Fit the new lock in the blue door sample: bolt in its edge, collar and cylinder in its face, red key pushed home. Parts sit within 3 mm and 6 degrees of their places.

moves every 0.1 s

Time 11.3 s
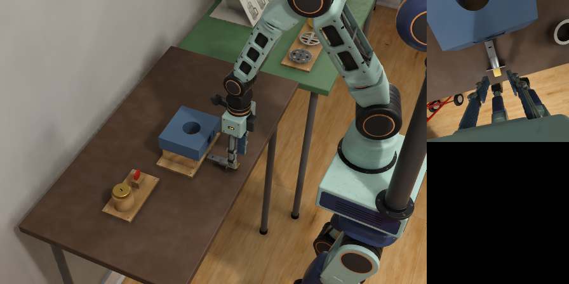C546 R512812535500600500545500589047e546662516

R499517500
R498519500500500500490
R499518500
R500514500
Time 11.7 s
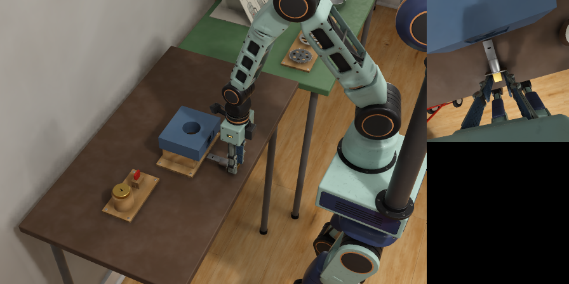C546 R512820535501600500545500589033e540667519

R500507500
R500502500
hold
R501500500500500500477
R500500500
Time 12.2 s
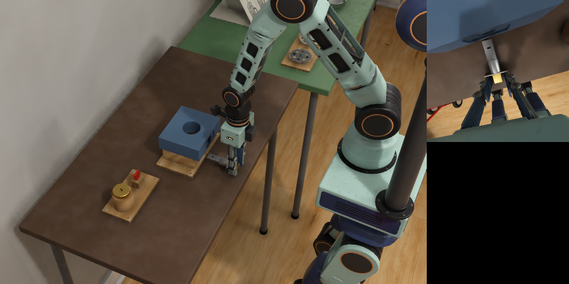C546 R512821535500600500545500589032e538668520

hold
hold
hold
hold
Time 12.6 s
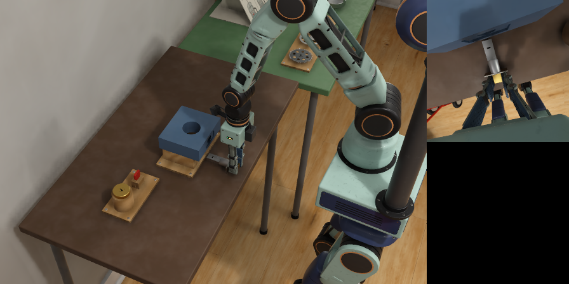C546 R512821535500600500545500589021e538668520

hold
hold
R500493500
R501485500
R505477500
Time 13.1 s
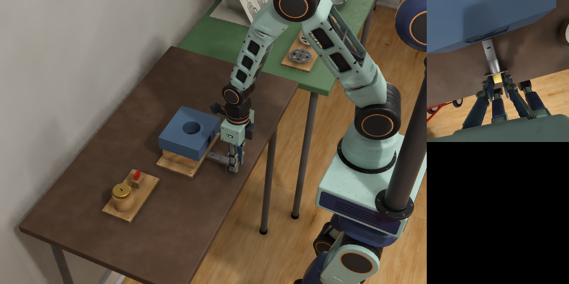C546 R512818535500600500545500589021e541666519

R510472499501499501500
R515469500501498501500
R518471500500497501500
R508481502
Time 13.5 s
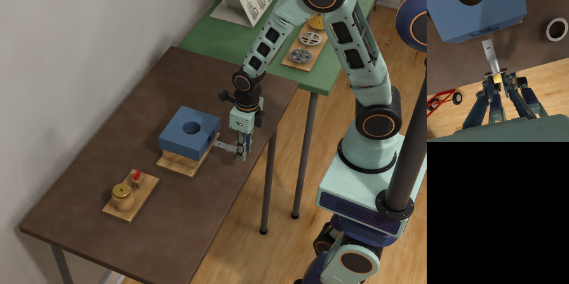C546 R517805535498600500543500590021e555658515

R498492504500499500500
R494499504
hold
hold
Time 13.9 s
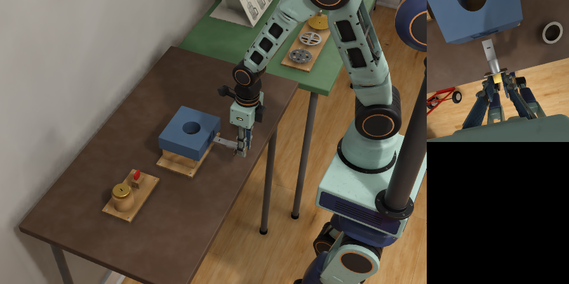C546 R517803536499600500542500591021e556657515

hold
hold
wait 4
R499500500
R497500501
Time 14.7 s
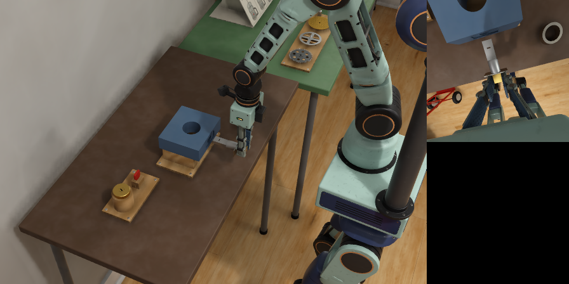C546 R516803537499600500542500591021e556657515

R496501502
R496502502
R495502502
R495501502
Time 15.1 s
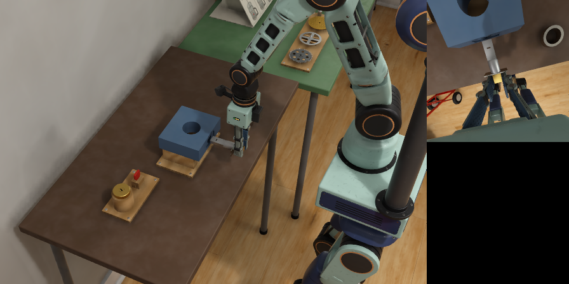C546 R514804537499600500542500591021e554658515

R495500502
R495500503
R495500503
R496500502
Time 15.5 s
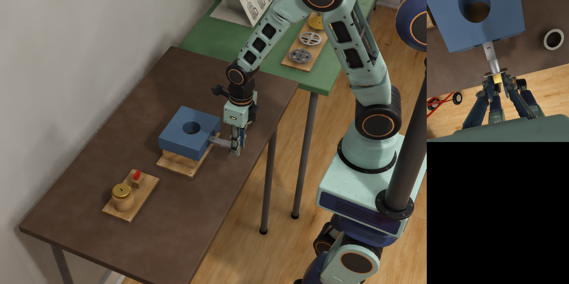C546 R512804539499600500542500591021e553659516

R497499501
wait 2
R500500500
hold
R497500502
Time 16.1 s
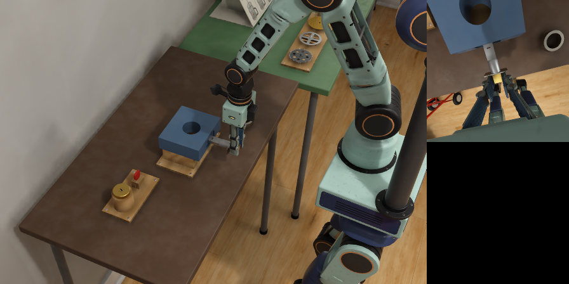C546 R512804539498600500542500591021e552659516

R492499504
R487499506
R482500508
R480500509501499500500
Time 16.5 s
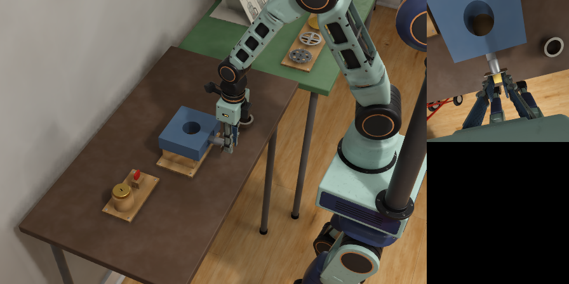C546 R506804541499600500542500591021e549661517

R479500510
R481499509
R484499507
R489499505
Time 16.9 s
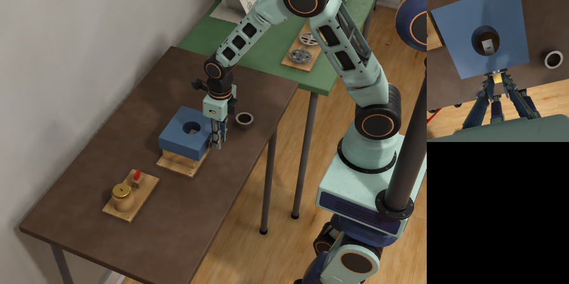C546 R498805545499600501541500591021e544664518

R493499503
R495499503
R496499502
hold
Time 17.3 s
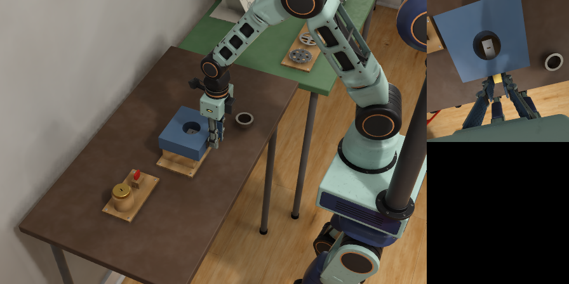C546 R497805546499600501542500591021e543665519

hold
R498499501
R499500500
hold
hold
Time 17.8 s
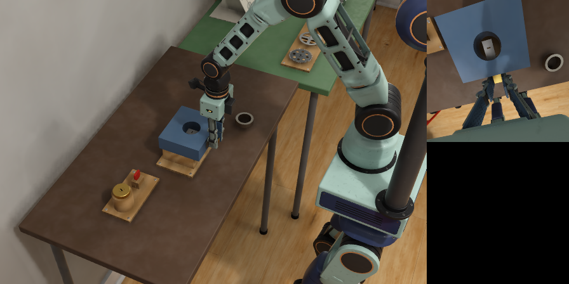C546 R496805546499600501541500591021e544664518

R498500501
R497500502
hold
hold
R500500500
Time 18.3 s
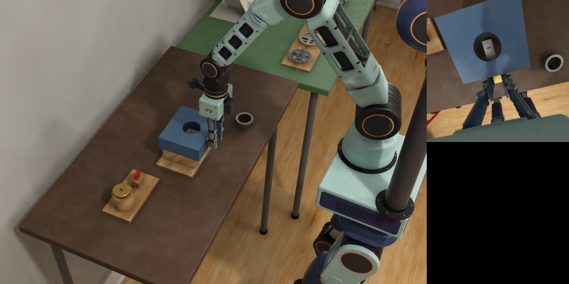C546 R496805546499600501541500591021e543665519

hold
R500500500500500500500
hold
R500500500500500500512
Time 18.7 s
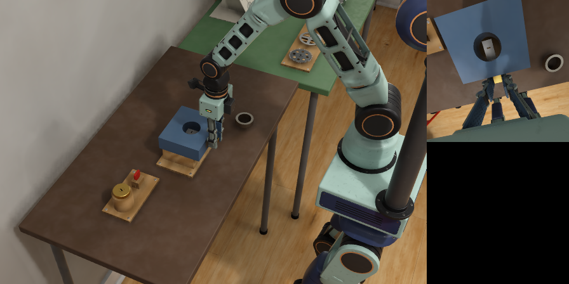C546 R496805546499600501541500591021e543665519

hold
R500500500
hold
R501497499500500500514
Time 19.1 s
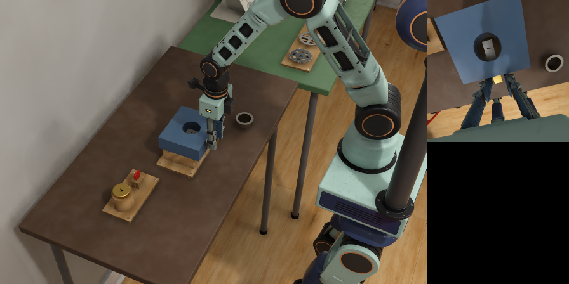C546 R496805546499600501541500591033e543665519

R503491498
R505482499500500500512
R505471503
R507466512500500500508
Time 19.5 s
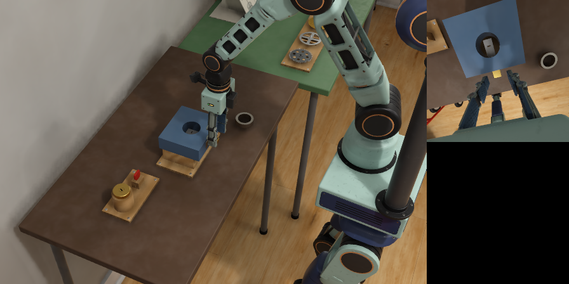C546 R498797546499600501541500591051e549661517

R514465524
R520469536500500499511
R524478543
R525485545499500499511
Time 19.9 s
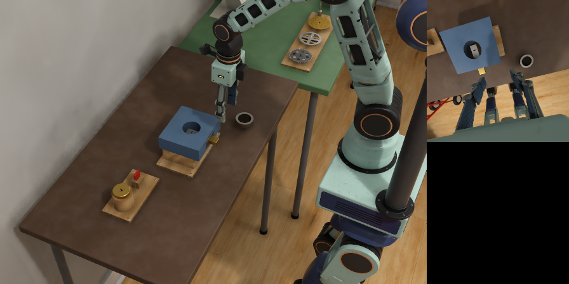C546 R505784560499600501541500591068e559656519

R526487547
R526493547500501499510
R525508543
R519526535500500499503
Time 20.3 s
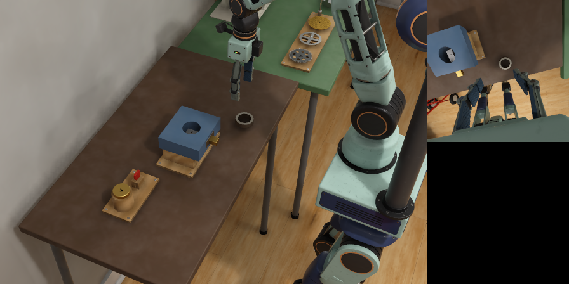C546 R517782580500600500542500591083e561657527

R511542521
R505550509501500500500
R501550502
R500544500
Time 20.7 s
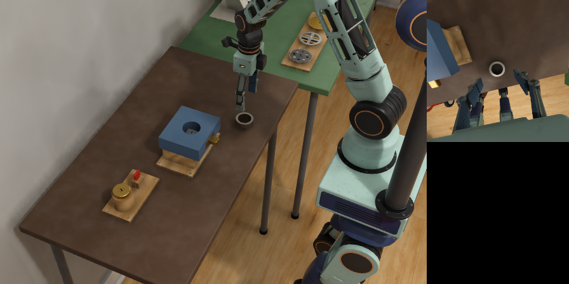C546 R520802586500600500542500591085e552665538

R500531500
R500517499
R500507499
hold
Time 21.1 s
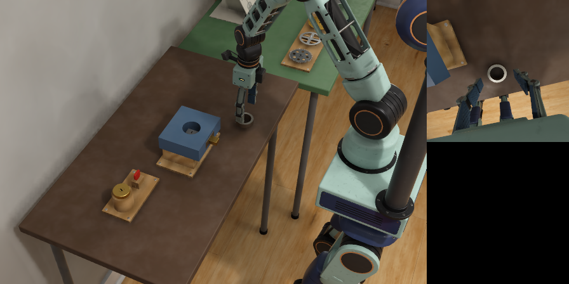C546 R520811585500600500542500591085e548670542

hold
hold
hold
R499504500500500500496
R499509500500500500490
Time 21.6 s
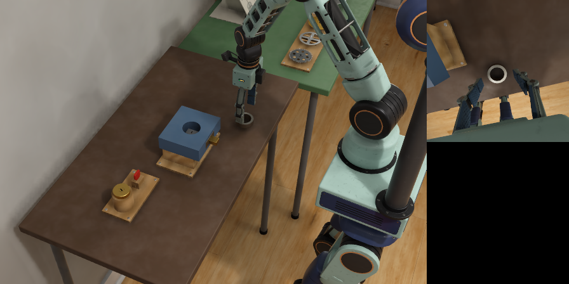C546 R520812585500600500542500591078e547670542

R499514500
R499516500500500500497
R499514499
R499511499
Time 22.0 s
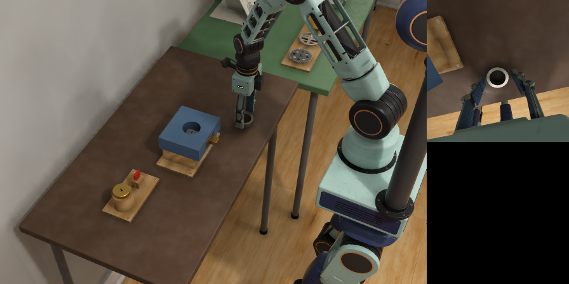C546 R519819585500600500542500591071e545674545

R499506499
hold
hold
R500500500500500500477
hold
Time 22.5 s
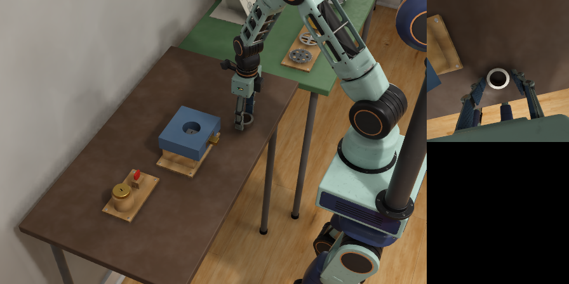C546 R519820585500600500542500591070e544675546

hold
hold
hold
R500500500
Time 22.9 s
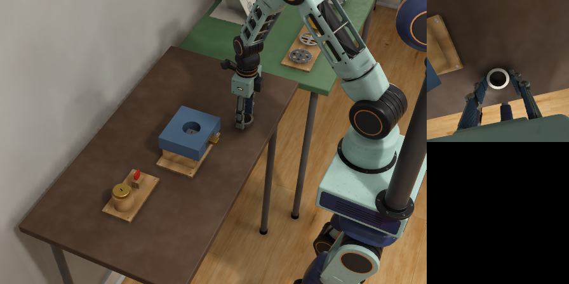C546 R519819585500600500542500591059e544675546

hold
hold
R500493500
R500484500
R500474500
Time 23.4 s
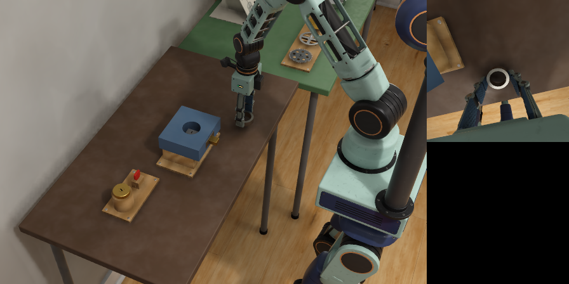C546 R519816585500600500542500591058e545673544

R500467500e510483481
R498459498e513480477
R494454495
R486456489
